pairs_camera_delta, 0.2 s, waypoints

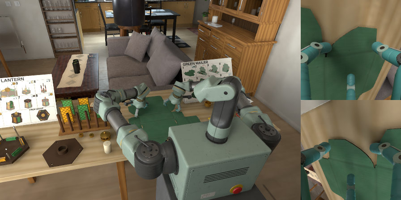R 161 31 1336, -6 44 90, -47 78 -41, 82, tips 0 -50 146, 41 24 146, -43 25 146. L -87 60 1290, -17 48 86, -76 -62 20, 84, tips 0 51 146, 42 -24 146, -44 -25 146. Base. Camera 1605, 1 -83 -56

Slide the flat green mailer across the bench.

R: position x=+21 y=+23 z=-28 rotation rx=-2.8 ry=+0.2 rz=-0.4 grip=+8 thumb thumb_x=+0 thumb_y=+0 thumb_z=+0 index index_x=+9 index_y=+7 index_z=+0 middle middle_x=+0 middle_y=+0 middle_z=+0 | L: position x=+20 y=+24 z=-28 rotation rx=-2.4 ry=+0.4 rz=-0.6 grip=+6 thumb thumb_x=+0 thumb_y=+0 thumb_z=+1 index index_x=+5 index_y=-7 index_z=+0 middle middle_x=+0 middle_y=+0 middle_z=+0 | base forward=+0 left=+0 turn_left=+0.0
